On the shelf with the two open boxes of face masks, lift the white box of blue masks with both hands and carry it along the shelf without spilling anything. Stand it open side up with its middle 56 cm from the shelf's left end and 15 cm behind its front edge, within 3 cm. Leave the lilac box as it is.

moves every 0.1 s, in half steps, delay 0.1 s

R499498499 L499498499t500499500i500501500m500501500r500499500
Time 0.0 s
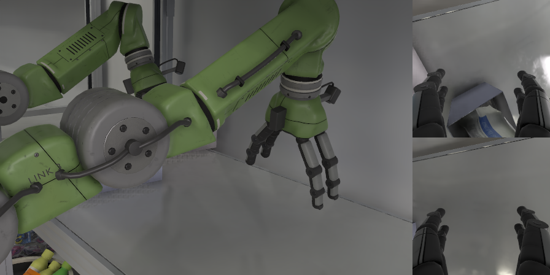C515 R538565428503596528563520425126t518426647i518574647m482574647r482426647e477536371 L483565487538590478520469407126t518574647i518426647m482426647r482574647e407541453

R497498500t500504500i500497500m500497500r500503500 L499496499501498499500t500495500i500505500m500505500r500495500
R497498503500500497500t500505502i500492503m500492503r500508503 L498494496505496494500i500505500m500505500r500495500
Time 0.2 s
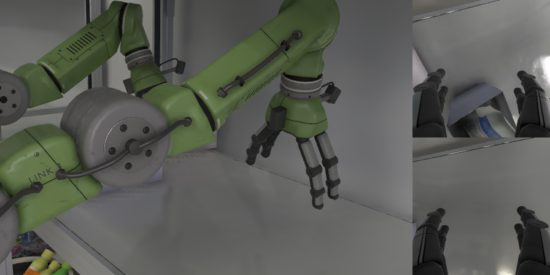C515 R539565428503596528563520425126t518426647i518574647m482574647r482426647e477536371 L483565487538590478520469407126t518573647i518427647m482427647r482573647e407541453

R496498507503502494500t500502500i500498500m500498500r500502500 L501488493511494491500t500495500i500505500m500505500r500495500
R495496512504502493500t500502501i500497501m500497501r500503501 L502482491514492488500t500497500i500504500m500504500r500496500
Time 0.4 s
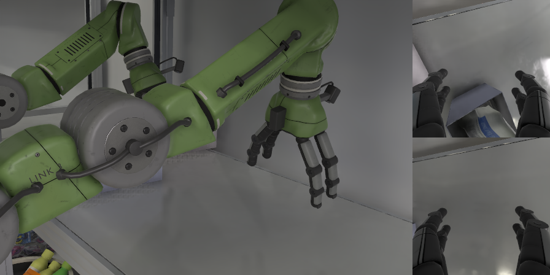C515 R539565428504596528563519425123t518430648i518569648m482569648r482431648e477536371 L483564487541589482521471407122t518569647i518431647m482431647r482569647e406543452

R495496514502502491500t500508502i500488503m500488503r500512503 L500474492518490484500t500498501i500504501m500504501r500496501
R497494519502502489500t500500499i500501499m500501499r500499499 L497470494520486481500t500493502i500513503m500513503r500487503
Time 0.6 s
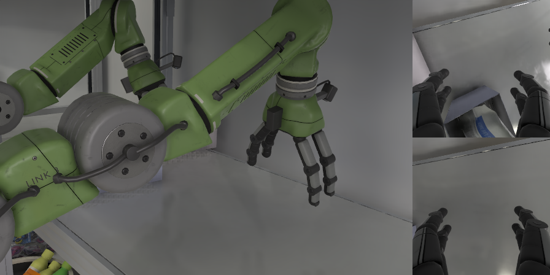C515 R538565430507595529563519425122t518431648i518568648m482568648r482432648e476537371 L484562486546588488523475406117t518567647i518434647m482434647r482566647e406545450

R495496523504502487500t500505501i500493502m500493502r500507502 L493464499526482478500t500501500i500501500m500501500r500499500
R493494529506502484500t500496498i500506497m500506497r500494497 L485458505529478475500t500495501i500508501m500508501r500492501
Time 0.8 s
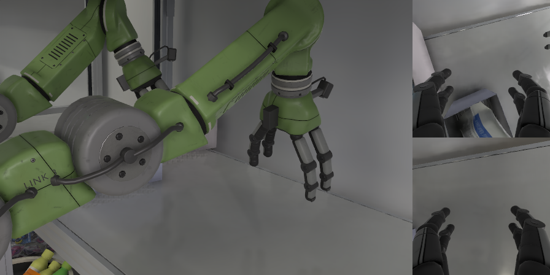C515 R538564432512595530563516424115t518433648i518565649m482565649r482435649e475538372 L484558486553585498527481405108t518564648i518440649m482440649r482560649e403549447

R493494531508504483500t500503500i500497500m500497500r500503500 L478454515530476476500t500503499i500495498m500495498r500505498
R491494533506504481500t500497498i500505497m500505497r500495497 L471454528530474476500i500495498m500495498r500505498
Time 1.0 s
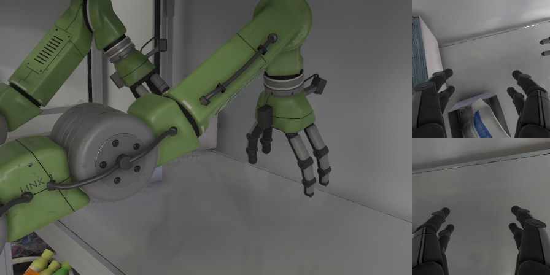C515 R538564436517593532564514424115t518433648i518565649m482565649r482435649e473541373 L482554487560579512533489406107t518563648i518441648m482441648r482559648e401554444

R492494536506504481500 L466456542533472479500t500503498
R490494540506504481500 L460460558532468483500i500496499m500496499r500504499
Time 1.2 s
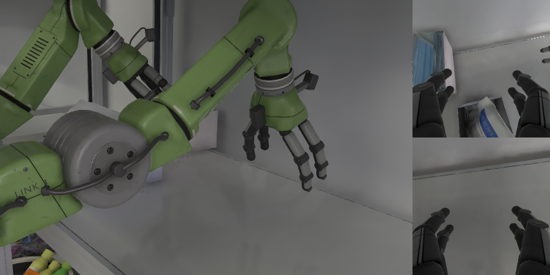C515 R538563439524591534563512423116t518433647i518566648m482566648r482434648e471543374 L480548491565571527542496409113t518566647i518437647m482437647r482563647e398558441

R488492549508504480500 L451468571532466489500
R487492561509504476500t500499500i500501500m500501500r500499500 L438478582531466493500i500499500m500499500r500501500
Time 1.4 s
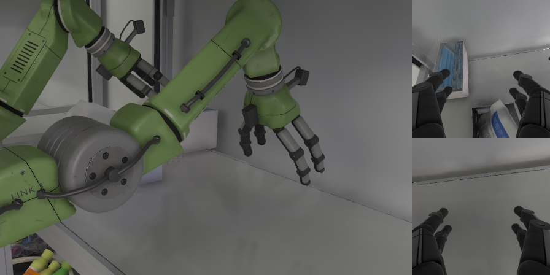C515 R537563444531588536563509423121t518432646i518568646m482568646r482432646e469545376 L475544499564564543552504415115t518566646i518435646m482435646r482565646e396561439

R484488583510504474500 L433496569523470499500
R480482607512504473500 L435518547509476505500
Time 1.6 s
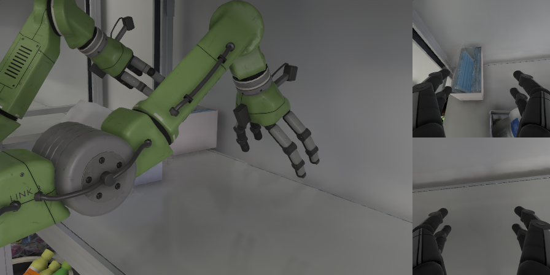C515 R536562451539584538562506422122t518431646i518569646m482569646r482431646e466548378 L468542508559557557562512423116t518566646i518434646m482434646r482566646e393564439

R475474618513502474500 L453526525499486507500
R467468622515498481500 L475518510496494504500
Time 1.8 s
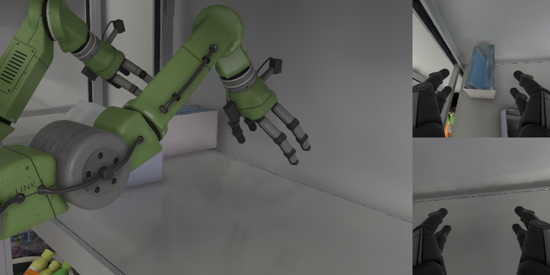C515 R534560464547578540562503421122t518431646i518569646m482569646r482431646e464548383 L462545512554558562568514428116t518566646i518434646m482434646r482566646e391565438

R460470618514492488500 L490506499496498502500
R454472615514488494500 L498502496497502500500
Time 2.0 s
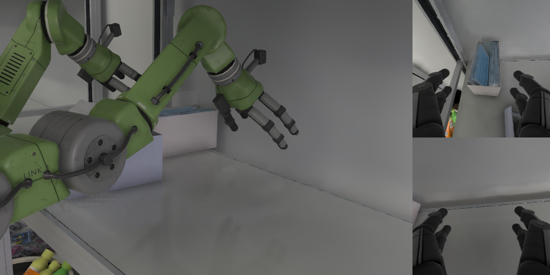C515 R531556477551573545563503422122t518431646i518569646m482569646r482431646e462547390 L460546513552559562569514429116t518566646i518434646m482434646r482566646e390566438

R445478613513486498500 L500500497496502499500
R437480610511484500500 L500500500497502497500
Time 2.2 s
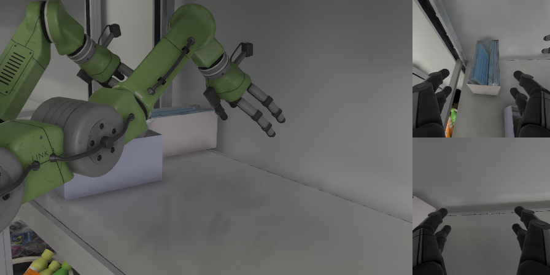C515 R526554490550571550566506425122t518431646i518569646m482569646r482431646e460543396 L460547513553560560568513428116t518566646i518434646m482434646r482566646e389566438

R428482605510484501500 L501502501497504497500
R421482601510482504500 L502502504496506496500
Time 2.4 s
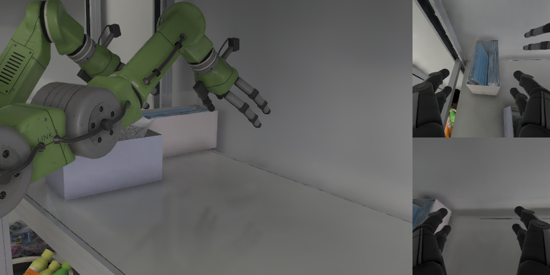C515 R519552502547569555570508429122t518431646i518569646m482569646r482431646e458539402 L460547513554560559568511427116t518566646i518434646m482434646r482566646e389566439

R417484593510482504500 L503502506497506494500
R418486583510484504500 L505504507497506494500
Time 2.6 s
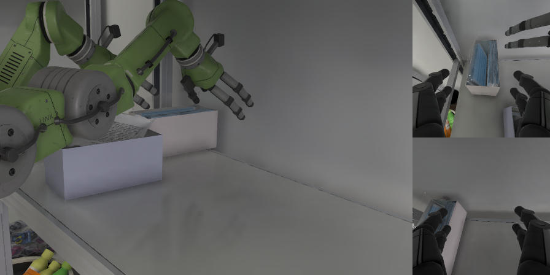C515 R510550513543568560574511434122t518431646i518569646m482569646r482431646e456534407 L460547514556560557566509426116t518566646i518434646m482434646r482566646e389566440

R422488570509484505500 L505502507497506494500
R429488557507486507500 L504502504497506494500
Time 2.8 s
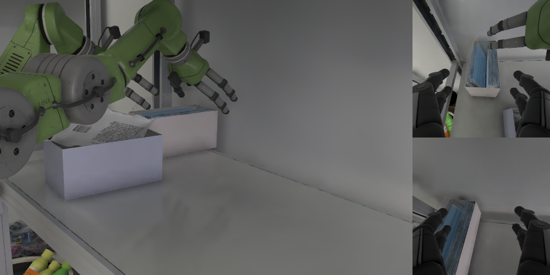C515 R501549522539566564578514438122t518431646i518569646m482569646r482431646e453530411 L461548515558559555565507424116t518566646i518434646m482434646r482566646e388566441

R438490544507488507500 L506502503498506496500
R448492533506490505500 L503500503498504496500
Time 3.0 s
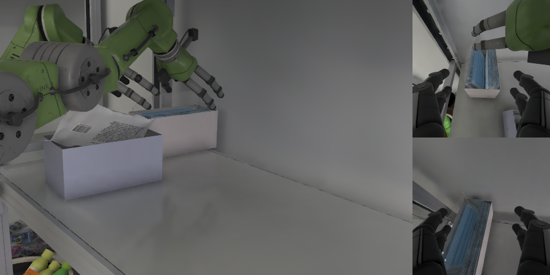C515 R494548529534566567580517443122t518431646i518569646m482569646r482431646e451526414 L462549516561559553563505423116t518566646i518434646m482434646r482566646e388567442

R461494521504494504500 L501500501
R472494512503496503500 L503500500499502499500
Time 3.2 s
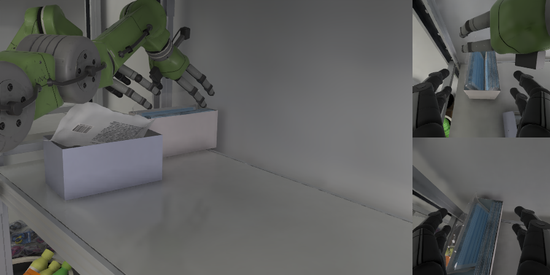C515 R489548533531565569581520445122t518431646i518569646m482569646r482431646e449524415 L462549517562559552562503422116t518566646i518434646m482434646r482566646e388567442

R485494505
R493496499
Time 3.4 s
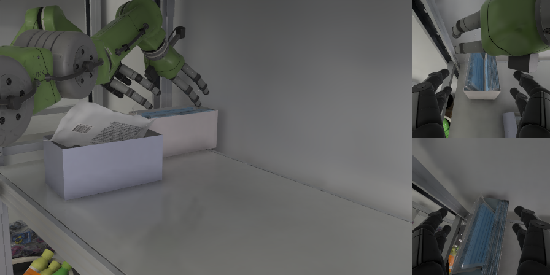C515 R486547534530565570582521446122t518431646i518569646m482569646r482431646e448522416 L462549517563559551562503421116t518566646i518434646m482434646r482566646e388567443

hold
hold
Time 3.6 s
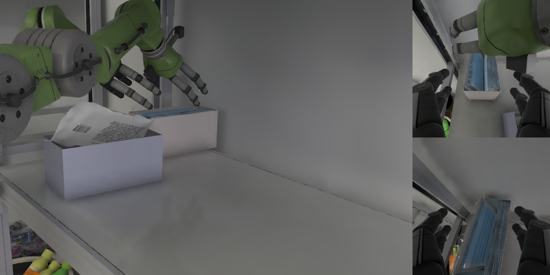C515 R486547535529565570582521446122t518431646i518569646m482569646r482431646e447522417 L462549517563559551562503421116t518566646i518434646m482434646r482566646e388567443

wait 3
R500496492 L498496496
R498496490 L500496494
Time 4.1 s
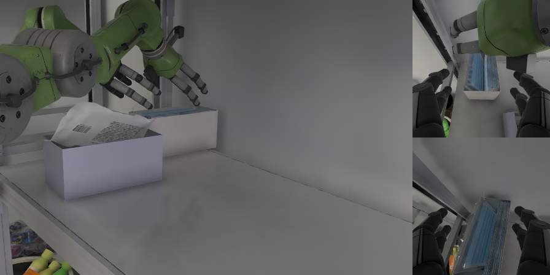C515 R486547534529565570582521447122t518431646i518569646m482569646r482431646e447522417 L462549517563559551562503421116t518566646i518434646m482434646r482566646e388567443

hold
hold
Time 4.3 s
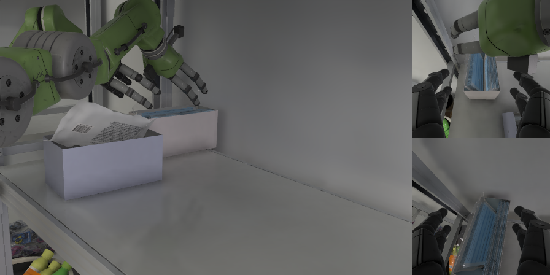C515 R485547534529565570582521447122t518431646i518569646m482569646r482431646e447522416 L462549517563559551562503421116t518566646i518434646m482434646r482566646e388567443

L498498496
R500498494
R501504496 L501504499
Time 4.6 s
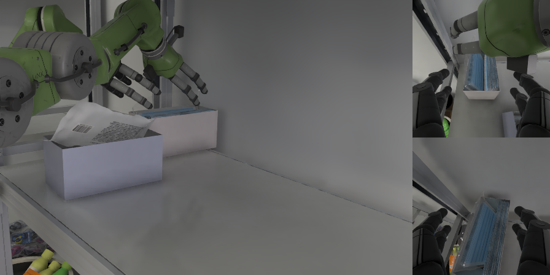C515 R485547534529565570582521447122t518431646i518569646m482569646r482431646e447523416 L462549516563559551562503421116t518566646i518434646m482434646r482566646e388567443

R503514497 L507512501499500501500
R504528498500498503500 L511524502
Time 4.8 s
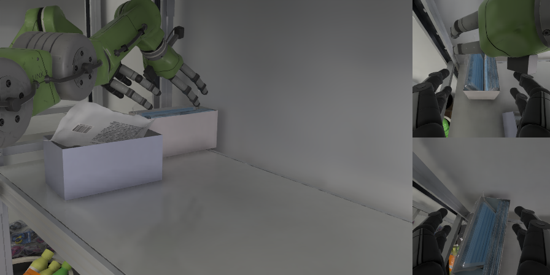C515 R486548534529565570582521447122t518431646i518569646m482569646r482431646e447523416 L463550517563559551562503421116t518566646i518434646m482434646r482566646e388567443

R507538498499498504500 L516532506500500503500
R508542500 L517536508499500504500
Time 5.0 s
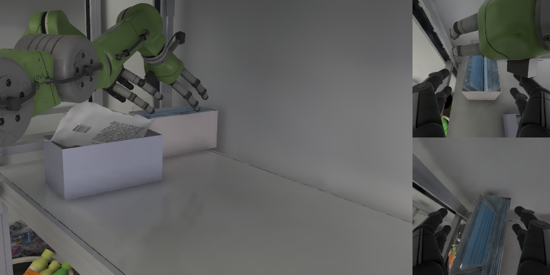C515 R486552534528565570582522447122t518431646i518569646m482569646r482431646e448524416 L464553518562560551562503421116t518566646i518434646m482434646r482566646e388567443

R507542501499500501500 L517534508
R504538498 L514532505
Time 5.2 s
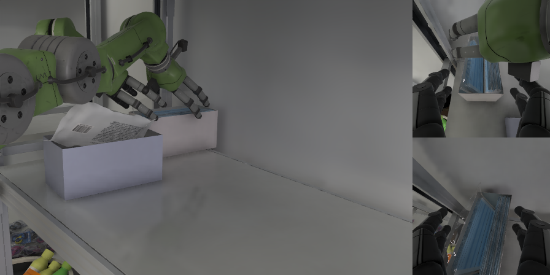C515 R487557535527566570582522447122t518431646i518569646m482569646r482431646e449524417 L466557519561561550562503421116t518566646i518434646m482434646r482566646e389568443

R503528497 L510526504
R501526496 L507520501500500500500
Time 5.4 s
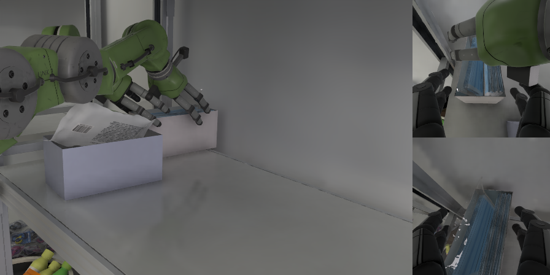C515 R488560535527566570582522447122t518431646i518569646m482569646r482431646e449524417 L468560520561561550561503421116t518566646i518434646m482434646r482566646e389569443

R503516497 L506512500
R503510494 L503508500
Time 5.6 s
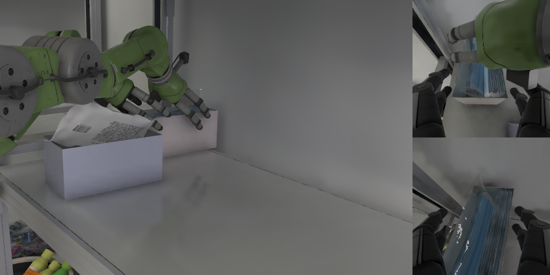C515 R488563536527566570582522447122t518431646i518569646m482569646r482430646e449524417 L468562520561561550561503421116t518566646i518434646m482434646r482566646e389570442

L501502499
hold
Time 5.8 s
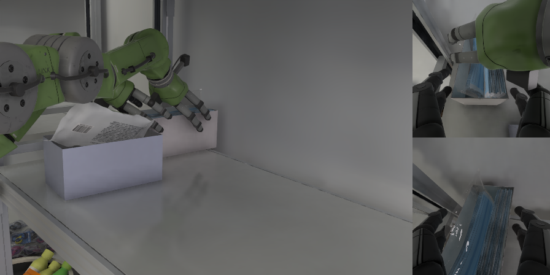C515 R488564536527566570582522447122t518431646i518569646m482569646r482430646e449524417 L468563521561561550561503421116t518566646i518434646m482434646r482566646e389570442

Rr500502501
hold
hold
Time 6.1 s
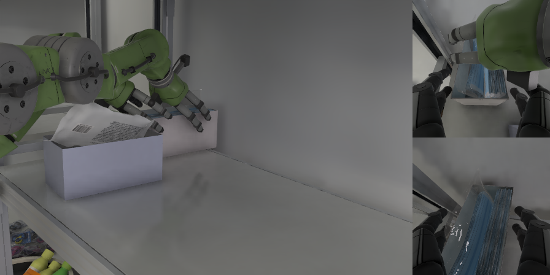C515 R488564536527566570582522447122t518431646i518569646m482569646r482430646e449524417 L469563520561561550561503421116t518566646i518434646m482434646r482566646e389570442

hold
hold
Rr500502501
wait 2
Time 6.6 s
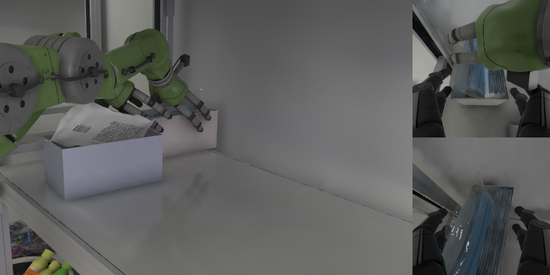C515 R488564536527566570582522447122t518431646i518569646m482569646r482431647e449524417 L469563521561561550561503421116t518566646i518434646m482434646r482566646e389570442

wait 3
Rr500502500
hold
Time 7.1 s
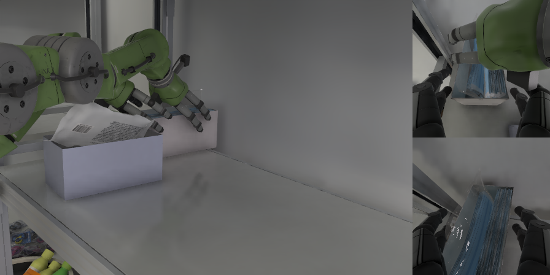C515 R488564536527566570582522447122t518431646i518569646m482569646r482432647e449524417 L469563520561561550561503421116t518566646i518434646m482434646r482566646e389570442

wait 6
Rr500500501
hold
hold
hold
Rr500502500
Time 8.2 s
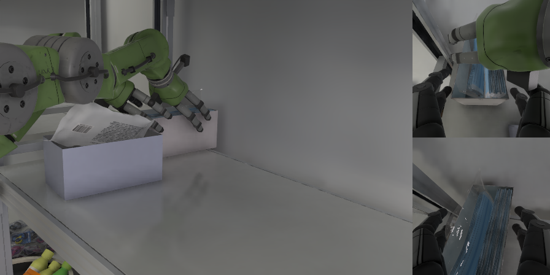C515 R488564536527566570582522447122t518431646i518569646m482569646r482430647e449524417 L469563520561561550561503421116t518566646i518434646m482434646r482566646e389570442

hold
hold
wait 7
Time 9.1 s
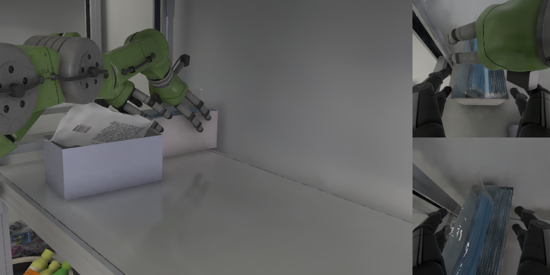C515 R488564536527566570582522447122t518431646i518569646m482569646r482431646e449524417 L469563520561561550561503421116t518566646i518434646m482434646r482566646e389570442

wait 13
Lm500504500r500496500
Lm500510502r500490502
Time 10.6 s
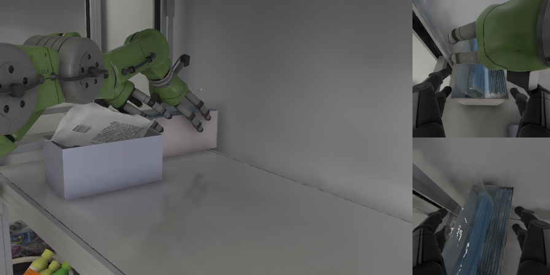C515 R488564536527566570582522447122t518431646i518569646m482569646r482431646e449524417 L469563520561561550561503421116t518566646i518434646m482434646r482566646e389570442

Lm500510502r500490502
Lm500510502r500490502
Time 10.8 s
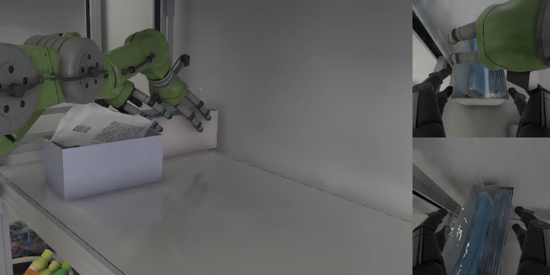C515 R488564536527566570582522447122t518431646i518569646m482569646r482431646e449524417 L469563520561561550561503421116t518566646i518434646m482440647r482560647e389570442

Lm500510501r500490501
Lm500510501r500490501
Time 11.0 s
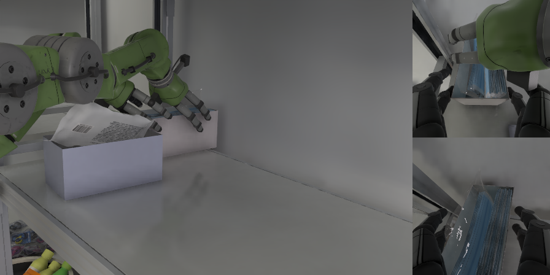C515 R488564536527566570582522447122t518431646i518569646m482569646r482431646e449524417 L468563521561561550561503421116t518566646i518434646m482445648r482555648e389570442

Lm500510501r500490501
hold
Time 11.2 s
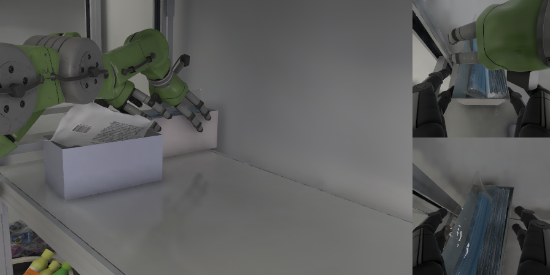C515 R488564536527566570582522447122t518431646i518569646m482569646r482431646e449524417 L469563521561561550561503421116t518566646i518434646m482446648r482553649e389570442

Rr500501501
hold
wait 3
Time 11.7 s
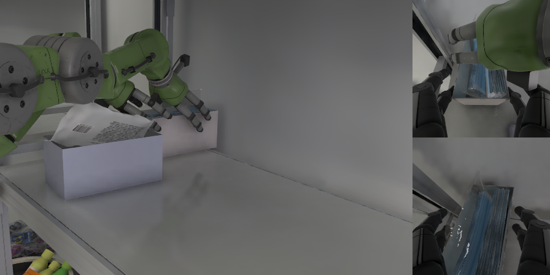C515 R488564536527566570582522447122t518431646i518569646m482569646r482431647e449524417 L468563520561561550561503421116t518566646i518434646m482447649r482553649e389570442

Rr500502500
Rm500497500r500501499
Rm500490502r500508502
Rm500490502r500510502
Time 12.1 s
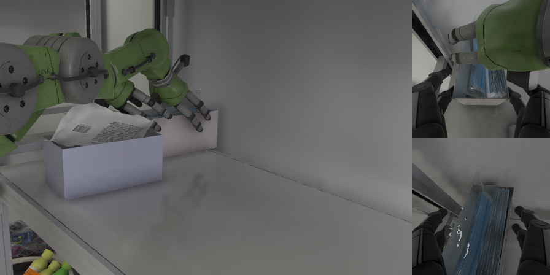C515 R488564536527566570582522447122t518431646i518569646m482567647r482431646e449524417 L468563520561561550561503421116t518566646i518434646m482447649r482553649e389570442

Rm500490502r500510502
Rm500490502r500510502
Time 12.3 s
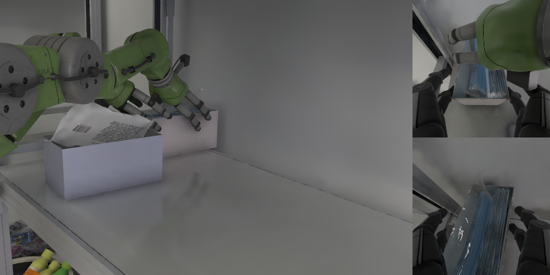C515 R488564536527566570582522447122t518431646i518569646m482560648r482437648e449524417 L468563520561561550561503421116t518566646i518434646m482447649r482553649e389570442

Rm500490501r500510501
hold
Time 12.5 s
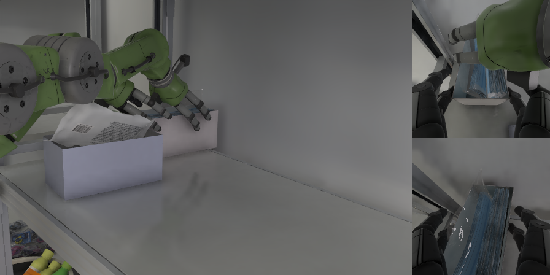C515 R488564536527566570582522447122t518431647i518569646m482559649r482439648e449524417 L469563520561561550561503421116t518566646i518434646m482447649r482553649e389570442

hold
Rm500491501
Rr500508502
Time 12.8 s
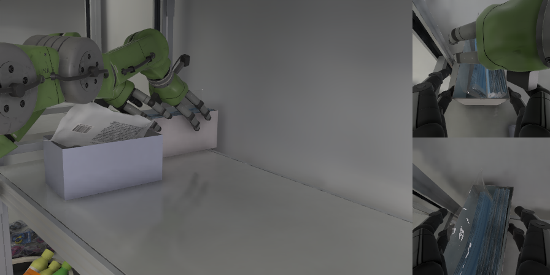C515 R488564536527566570582522447122t518431647i518569646m482558648r482441648e449524417 L469563520561561550562503421116t518566646i518434646m482447649r482553649e389570442

hold
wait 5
R498490493 L500490497
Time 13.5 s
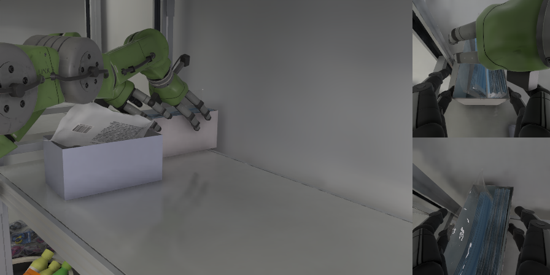C515 R488564536527566570582522447122t518431647i518569646m482558648r482441648e449524417 L469563520561561550562503421116t518566646i518434646m482447649r482553649e389570442

R498478493501500501500 L500480494501500501500
R498466490 L501466493
